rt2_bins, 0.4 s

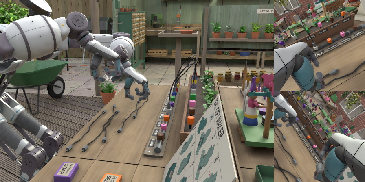R 684 -330 230, 8 -23 -97, 94 34 0, 9, tips 24 37 134, 26 80 136, 9 54 93. L 740 -78 73, -2 -19 -98, -100 7 1, 10, tips 24 -37 133, 26 -79 135, 8 -55 93. Base. Camera 1030 -1326 499, -21 94 -28, 98 22 -1

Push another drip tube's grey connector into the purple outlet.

0 101 65 132 165 141 101 234 128 128 128 128 128 128 128 128 128 129 123 117 127 129 128 234 128 128 128 128 128 128 128 128 128 128 128 128
